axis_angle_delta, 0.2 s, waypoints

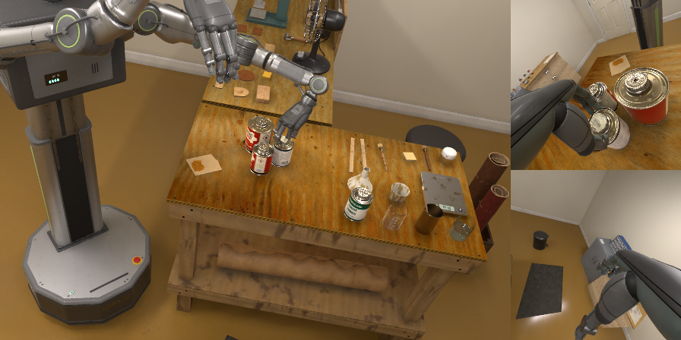R 687 133 1679, 0 0 -100, 100 0 0, 114, tips 18 -13 147, 25 124 148, 5 125 149, -15 125 145, -33 123 122. L 432 712 1011, 0 0 -100, -10 100 0, 54, tips 18 -20 148, 28 -92 149, 7 -92 149, -12 -48 79, -25 -47 71. Camera 1425 -419 2250, -51 51 -70, 60 79 14

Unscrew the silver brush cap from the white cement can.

right position: 0.0 0.0 0.0; rotation: 0.73 -0.60 -0.33 0.1
left position: 0.0 0.0 -0.7; rotation: -0.77 0.40 -0.50 0.5; gripper: 5.4; thumb: 0.0 0.0 0.0; index: 0.0 0.0 0.0; middle: 0.0 0.0 0.0; ring: 0.0 0.0 0.0; little: 0.0 0.1 0.0
